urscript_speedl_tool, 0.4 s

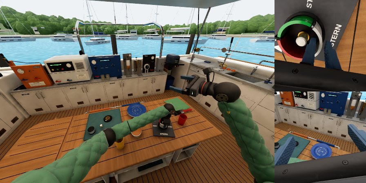R 234 243 477, -63 16 76, 72 -25 65, 110. L 249 724 549, -1 100 0, -5 0 -100, 19. Camera 811, 0 54 84, 100 0 0

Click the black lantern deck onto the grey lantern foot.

speedl(in_tool([0.000, 0.000, 0.000, 0.00, 0.00, 0.00]), a=5) # right
rq_move(0) # right
speedl(in_tool([-0.006, 0.001, -0.037, 0.00, 0.00, 0.00]), a=5) # left
rq_move(211) # left
